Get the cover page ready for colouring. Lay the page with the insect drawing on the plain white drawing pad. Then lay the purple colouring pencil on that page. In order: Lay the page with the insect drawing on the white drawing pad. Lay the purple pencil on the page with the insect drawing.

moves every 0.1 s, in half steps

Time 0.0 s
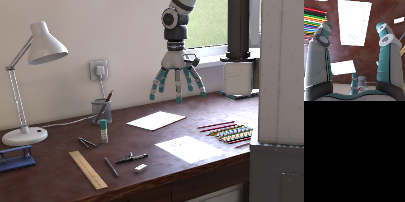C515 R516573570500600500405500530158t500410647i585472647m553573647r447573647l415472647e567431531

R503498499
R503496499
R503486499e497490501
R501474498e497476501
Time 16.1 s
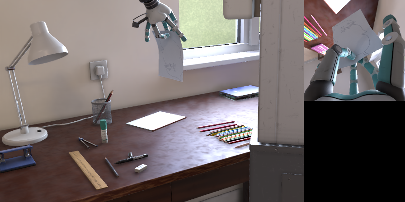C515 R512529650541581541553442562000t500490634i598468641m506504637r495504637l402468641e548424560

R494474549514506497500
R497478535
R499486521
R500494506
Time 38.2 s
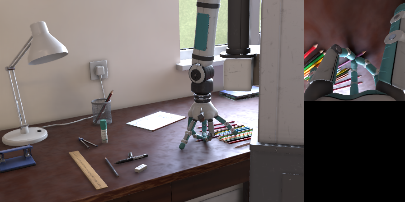C515 R539620579503600502456500590005t500491633i613463629m506509633r493509634l387464629e554459560

R501478498i495502505l505501504
R498458499500498500500t500504497i494502506m497496496r503496496l506502505
R493442506498496499500i493502506r504495497l506502505
R475442527498492499500t500505497i494502505m496495496r504495496l506502505
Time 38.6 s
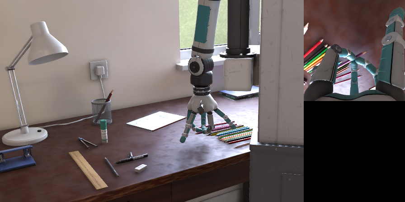C515 R538612580503600501455500589005t500491632i606465635m507508633r493509633l393465634e557452556

R455450545496490499500i495502504l506502505
R440470559497488497500i496502503l506502504
R432488567497486497500l506502504
R432498568497486497500i498501501r504495495l506502504
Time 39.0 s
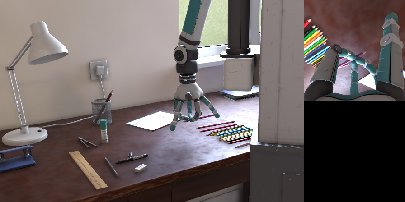C515 R526605593505600499447503585004t500491632i601467639m506509633r494509633l400467639e556453556

R432498568498486499500i498501501l507502504
R432498567498488499500i497501502l507502504
R432498567499488497500i495501503l506502503
R432498568499486497500l505502503
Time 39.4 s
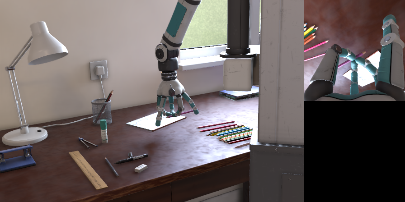C515 R511605608507600497439506579004t500491632i597469641m506509633r494509633l407470643e551464561

R432498567498486499500
R435500565498488499500
R438504562498488499500
R446516553500488500500i498501501r504494495
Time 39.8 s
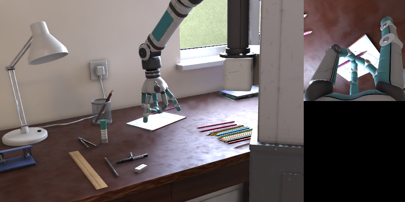C515 R497606623509599495432510572004t500491632i595469643m506509633r494509633l410471645e546482565

R456528543500490500500
R467534532500492500500
R480534520
R490528509502498501500t500504498i498501501
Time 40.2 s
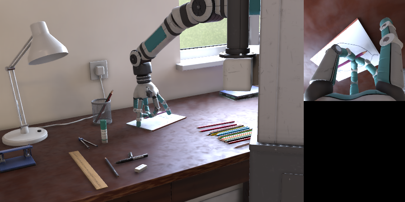C515 R489614631510599495427511568004t500491632i593470644m506509633r494509633l411471645e544503567

R497518503
R500508500
hold
hold
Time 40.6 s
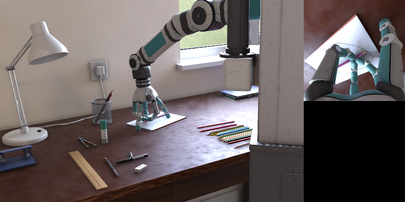C515 R488617632510599495427510568004t500491632i591470644m506509633r493509634l411471645e544508567

hold
hold
R503496497
R504494495
hold
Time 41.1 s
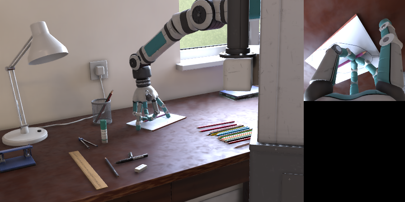C515 R488616631510599496427510568004t500491632i591471644m506509633r493509634l411471645e544507567

hold
hold
R501502496t500502499m498497498r502497497
R501504496t500500499m500499500r500499500
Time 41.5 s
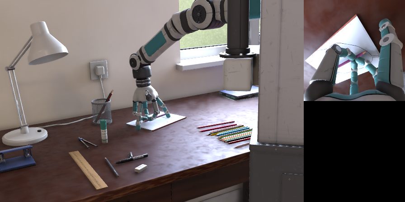C515 R488617631510599496427510568004t500491632i591471644m506509633r493509634l411471645e544507567

Rt500499500m500501500r500501500
R503496499t500499500m501501500r499501500
R503488499t500499500m501502500
R501478496t500498500r499502500
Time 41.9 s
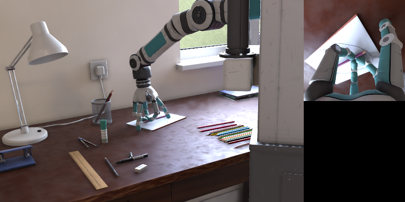C515 R488617631510599495427510568007t500490632i591471644m508510633r492510634l411471645e544507567

R501466496t500494500i510497494m502504499r498504499l489496493
R504458495t500491500i513496492m504506499r496506499l487496492
R511446487t500489500i513496492m506508499r495508499l485495490
R521434474501500503500t500489500i511496491m507509500r494509500l486495490
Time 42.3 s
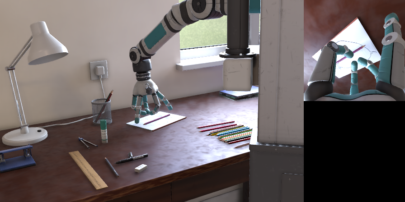C515 R489608630510599496427510568021t500481632i603467638m511515632r489515633l399467638e544496567

R530426460502500505500t500489500i508497493m507510500r493509500l489496492
R537422452504500508500t500491500i504498496m506508500r494508500l493498494
R542424445504500508500i507498493l497499497
R546428440502500505500
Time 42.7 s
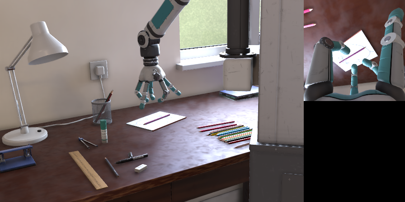C515 R496592621504600499427504568045t500470632i607465634m518525632r482525633l390464632e549467561

R546436440500500504500
R542444445500500504500i504499496l498499498
R536456456501500503500
R525466467i504498496
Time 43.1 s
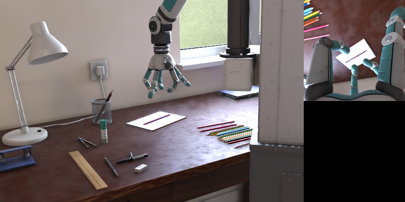C515 R504581610501600500427500568047t500469632i609465633m519525632r482526633l391464633e557449553

R513480481500500500500i504498496l496499496
hold
R503498499i504499496
Rl497499498
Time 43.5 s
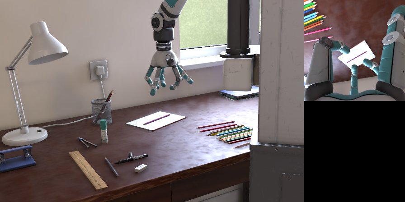C515 R507577607500600501427500568047t500469632i610464632m519525632r481526633l390464632e558446551

hold
Rl497499497
Ri502499498
hold
Ri504499497
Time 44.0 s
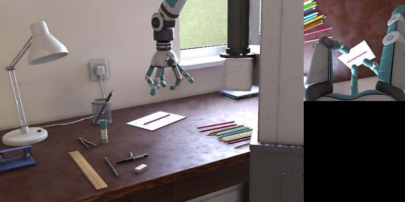C515 R507577607500600500427500568047t500469632i610464632m519525632r481526633l387463629e558446551

Ri503499497
hold
hold
hold
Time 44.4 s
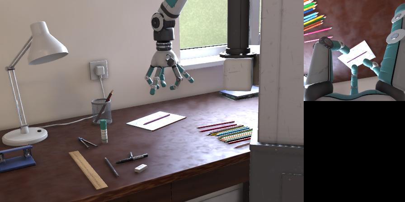C515 R507577607500600500427500568047t500469632i613463629m519525632r481526633l387463629e558446551

hold
hold
hold
hold
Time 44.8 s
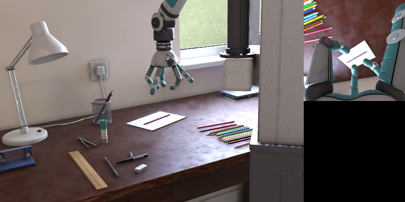C515 R507577607500600500427500568047t500469632i613463629m519525632r481526633l387463629e558446551

hold
hold
hold
hold
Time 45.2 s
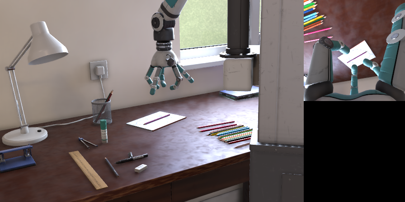C515 R507577607500600500427500568047t500469632i613463629m519525632r481526633l387463629e558446551

done
